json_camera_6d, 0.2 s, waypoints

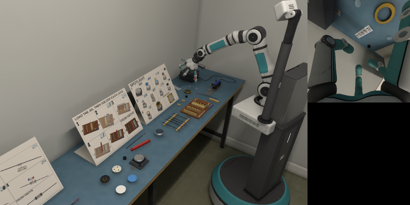R 249 -241 2149, -43 51 74, -79 18 -59, 48, tips 0 -32 133, 113 -37 129, 19 26 133, -19 25 132, -113 -37 129. Base. Camera 1105, 1 -84 -53
{"arm": {"position": [0.249, -0.241, 2.149], "rotation": [0.438, 0.838, -0.325, -0.787, 0.183, -0.589], "gripper": 0.048, "thumb": [0.000, -0.032, 0.133], "index": [0.113, -0.037, 0.129], "middle": [0.019, 0.026, 0.133], "ring": [-0.019, 0.025, 0.132], "little": [-0.113, -0.037, 0.129]}, "base": [0.000, 0.000, 0.000]}

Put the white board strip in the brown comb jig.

{"arm": {"position": [0.218, -0.201, 2.198], "rotation": [0.544, 0.620, -0.565, -0.818, 0.242, -0.522], "gripper": 0.048, "thumb": [0.000, -0.033, 0.133], "index": [0.113, -0.037, 0.129], "middle": [0.019, 0.025, 0.134], "ring": [-0.019, 0.026, 0.133], "little": [-0.113, -0.037, 0.129]}, "base": [0.000, 0.000, 0.000]}
